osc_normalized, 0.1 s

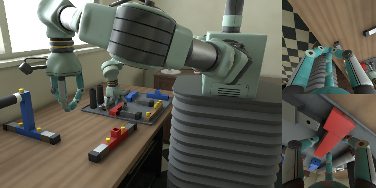R 548 -172 828, -4 -25 -97, 99 -14 0, 62, tips 0 -39 147, 34 19 146, -33 20 146. L 468 392 1060, 0 -1 -100, 99 -14 0, 0, tips 0 6 146, 7 -5 146, -7 -5 146. Base. Camera 132 866 1280, 24 -92 -32, -96 -26 2

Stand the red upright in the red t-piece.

[0.000, 0.000, 0.000, 0.000, 0.000, 0.000, 0.15, 0.000, 0.011, 0.000, -0.011, -0.005, 0.004, 0.014, -0.008, 0.004, 0.000, 0.000, 0.000, 0.000, 0.000, 0.000, 1.00, 0.000, 0.000, 0.000, 0.000, 0.000, 0.000, 0.000, 0.000, 0.000, 0.000, 0.000, 0.000]
